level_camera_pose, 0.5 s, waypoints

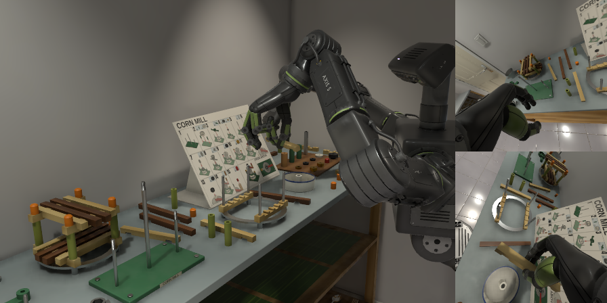R 178 364 1468, 26 95 14, -84 30 -45, 14, tips 16 31 124, 23 60 125, 7 60 125, -10 43 56, -22 42 51. L 85 237 947, 0 100 -1, 98 -1 -19, 33, tips 15 -23 125, 24 -71 125, 6 -71 125, -10 -40 66, -22 -39 59. Base. Camera 545, -1 26 97, 100 2 0
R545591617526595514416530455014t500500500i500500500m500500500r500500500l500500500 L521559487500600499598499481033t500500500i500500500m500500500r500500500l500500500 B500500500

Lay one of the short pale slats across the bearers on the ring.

R525595574525592531443539428000t500510497i499496499m499495498 L521559486500600499598499481034t500501500m500499500
